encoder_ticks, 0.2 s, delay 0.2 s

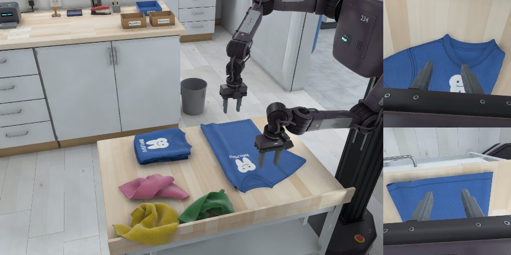R joints 89 33 -117 83 -62 2 51, 516 -192 883, 0 1 -100, -100 0 0, 50. L joints 14 -5 4 89 -25 -104 -68, 518 192 882, 0 0 -100, 100 1 0, 50. Torso joints 815. Base. Camera 1058 1072 1713, -22 -79 -56, -97 26 2
3056,2422,720,2996,1343,2069,2627,50,2210,1993,2093,3062,1766,867,1273,50,815,0,0,2048

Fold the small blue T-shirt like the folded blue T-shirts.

3055,2467,725,3081,1337,2032,2658,50,2148,1980,2098,3140,1757,846,1271,50,815,0,0,2048
